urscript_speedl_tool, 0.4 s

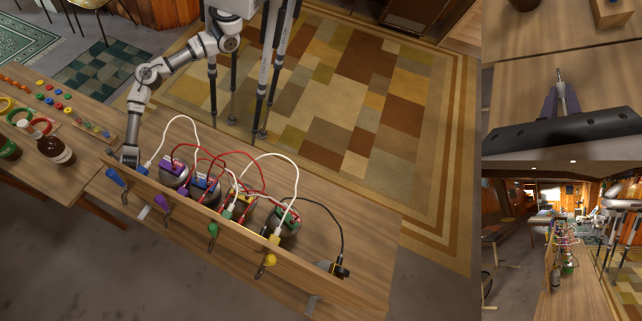R -534 1070 503, -54 81 23, 38 -2 93, 16. Base. Camera 1085, 5 88 47, 100 -5 0

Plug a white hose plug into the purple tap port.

speedl(in_tool([0.058, 0.001, -0.068, 0.06, 0.04, -0.03]), a=5)
rq_move(254)
set_base([0.000, 0.000, 0.000])
